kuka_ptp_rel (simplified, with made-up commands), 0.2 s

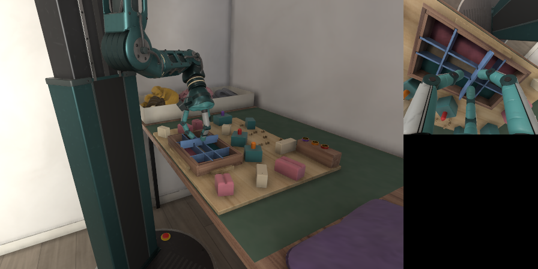R joints -89 -15 103 -34 -110 -61, 142 161 84, 0 -1 -100, -81 59 -1, 32, tips 0 -24 152, 21 12 152, -21 12 152. Torso joints 825. Base. Camera 488 -470 374, -44 82 -37, 89 46 -2

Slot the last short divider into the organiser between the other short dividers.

PTP_REL {A1 0.24, A2 -0.80, A3 -0.03, A4 0.39, A5 1.51, A6 0.52}
GRIP(32.0)
